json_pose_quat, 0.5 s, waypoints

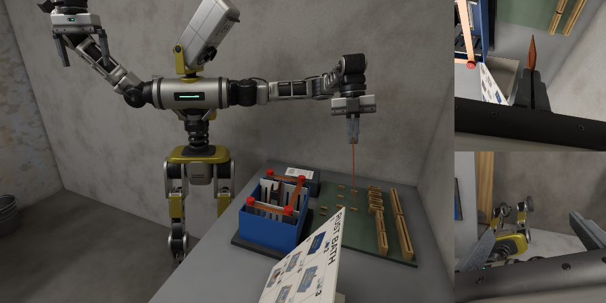R 313 -255 564, 0 0 -100, 0 -100 0, 110. L 381 515 345, 31 5 -95, 37 91 17, 2. Base. Camera 1059 177 601, -92 -4 -39, -3 100 -2
{"right": {"position": [0.313, -0.255, 0.564], "rotation": [0.000, 1.000, -0.001, 0.000], "gripper": 0.110}, "left": {"position": [0.381, 0.515, 0.345], "rotation": [0.149, 0.202, 0.966, 0.058], "gripper": 0.002}, "base": [0.000, 0.000, 0.000]}

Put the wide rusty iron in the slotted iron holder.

{"right": {"position": [0.314, -0.255, 0.564]}, "left": {"position": [0.359, 0.368, 0.358], "rotation": [0.048, 0.204, 0.978, 0.002], "gripper": 0.000}}
